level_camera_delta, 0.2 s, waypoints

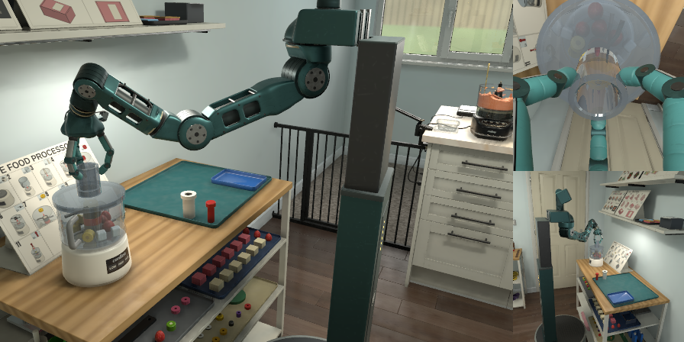R -419 404 1062, -1 100 -1, 70 0 -71, 51, tips 0 -34 151, 28 16 151, -30 17 151. Base. Camera 699, 1 35 94, 100 -2 0

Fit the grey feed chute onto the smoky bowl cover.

R500497500500500500488t500499500i500500501m500500501 B500500500
